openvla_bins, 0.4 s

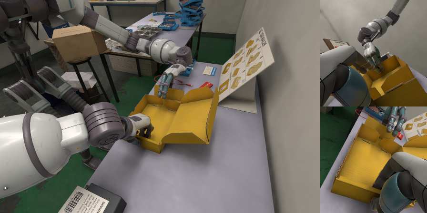R -80 133 574, 3 74 68, 58 -56 59, 3, tips 15 44 151, 26 66 152, 6 71 152. L 30 -60 727, -21 97 13, 33 -6 94, 119, tips 21 17 151, 30 -130 154, 5 -130 154. Base. Camera 533, -5 -72 -70

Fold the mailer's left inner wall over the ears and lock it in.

128 128 128 128 128 128 1 128 128 128 128 128 128 128 128 128 124 118 106 128 128 128 242 129 127 128 128 128 128 128 128 128 128 128 128
